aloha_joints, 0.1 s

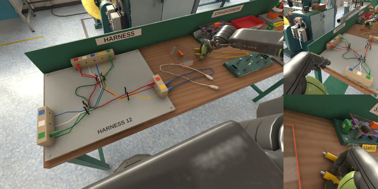R joints 103 79 -125 86 -120 41 -114, 498 -558 -4, 7 6 -100, 79 -61 2, 3, tips 17 33 106, 18 59 108, 7 43 74, -10 40 66, -21 39 59. L joints -34 109 31 60 160 -96 -42, 394 456 258, -34 -51 -79, -77 64 -8, 96, tips 15 12 123, 21 -106 124, 4 -106 125, -13 -107 122, -28 -104 102. Torso joints 410. Base. Head -23 57. Camera 86 -27 486, 51 -21 -84, -39 -92 0
[-0.595, 1.899, 0.542, 1.053, 2.791, -1.684, -0.733, 1.00, 0.015, 0.012, 0.123, 0.021, -0.106, 0.124, 0.004, -0.106, 0.125, -0.013, -0.107, 0.122, -0.028, -0.104, 0.102, 1.799, 1.373, -2.180, 1.507, -2.095, 0.721, -1.988, 0.03, 0.017, 0.033, 0.106, 0.018, 0.059, 0.108, 0.007, 0.043, 0.074, -0.010, 0.040, 0.066, -0.021, 0.039, 0.059, 0.410, 0.000, 0.000, 0.000, -0.398, 0.989]

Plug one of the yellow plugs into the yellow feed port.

[-0.595, 1.899, 0.542, 1.053, 2.791, -1.684, -0.733, 1.00, 0.015, 0.012, 0.123, 0.021, -0.106, 0.124, 0.004, -0.106, 0.125, -0.013, -0.107, 0.122, -0.028, -0.104, 0.102, 1.799, 1.373, -2.181, 1.506, -2.096, 0.720, -1.987, 0.00, 0.020, 0.052, 0.094, 0.022, 0.041, 0.095, 0.007, 0.043, 0.071, -0.010, 0.040, 0.063, -0.021, 0.039, 0.057, 0.410, 0.000, 0.000, 0.000, -0.397, 0.988]
